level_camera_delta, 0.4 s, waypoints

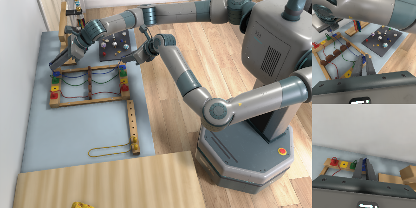R -444 879 936, -78 60 -16, -20 0 98, 12. L -130 880 982, -64 66 39, 52 0 85, 13. Base. Camera 1723, 0 77 63, 100 -1 0

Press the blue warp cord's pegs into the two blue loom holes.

R503506501500500499488 L484506503500500500487 B500500500
